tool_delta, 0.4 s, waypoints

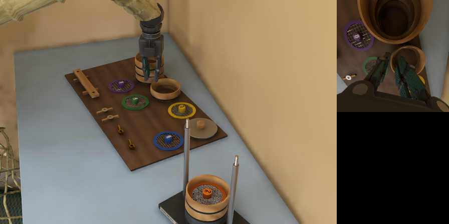R -61 849 1423, -1 100 0, 99 1 -14, 24. Base. Camera 942, 0 58 81, 100 0 0

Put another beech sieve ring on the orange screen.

R500501549500500499500 B500500500
